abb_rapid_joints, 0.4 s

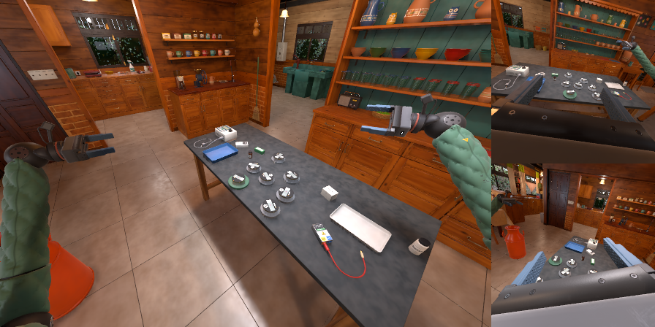R joints 16 58 13 106 -59 59 -67, 731 -512 525, 58 81 -7, 76 -51 39, 110. L joints 20 36 21 107 106 -78 135, 725 473 454, 51 -86 -7, -86 -50 -5, 110. Torso joints 781. Camera 148 -7 756, 81 -5 -59, -6 -100 0
T_ROB_R: MoveAbsJ [16.3,57.5,13.2,105.7,-59.2,58.7,-67.2], vmax, fine, tool0;
T_ROB_R: g_MoveTo 110.0;
T_ROB_L: MoveAbsJ [19.7,36.1,21.3,106.6,105.9,-78.2,135.1], vmax, fine, tool0;
T_ROB_L: g_MoveTo 110.0;
Set_torso [781.3];

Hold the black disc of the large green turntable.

T_ROB_R: MoveAbsJ [16.5,57.7,11.4,106.4,-60.2,57.6,-66.2], vmax, fine, tool0;
T_ROB_L: MoveAbsJ [20.2,36.5,19.5,107.1,104.3,-77.8,135.8], vmax, fine, tool0;
